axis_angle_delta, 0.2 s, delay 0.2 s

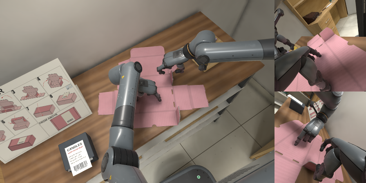R 583 -103 83, 5 6 -100, 49 87 8, 28, tips 17 16 108, 27 77 109, 6 44 75, -13 40 67. L 540 31 16, 0 -1 -100, 38 93 -1, 64, tips 18 9 122, 28 -100 125, 6 -44 75, -13 -40 67. Base. Camera 158 201 858, 46 -15 -88, -43 -90 -7

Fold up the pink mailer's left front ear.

right position: -1.1 0.5 1.5; rotation: -0.58 0.45 0.67 4.8; gripper: 2.8; thumb: 0.0 0.0 0.0; index: 0.0 0.0 0.0; middle: 0.0 0.0 0.0; ring: 0.0 0.0 0.0
left position: 0.1 0.3 -1.3; rotation: 0.92 -0.38 0.12 2.1; gripper: 4.9; thumb: 0.0 -0.1 0.0; index: -0.1 1.0 0.2; middle: 0.0 0.0 0.0; ring: 0.0 0.0 0.1
base: 0.0 0.0 0.0
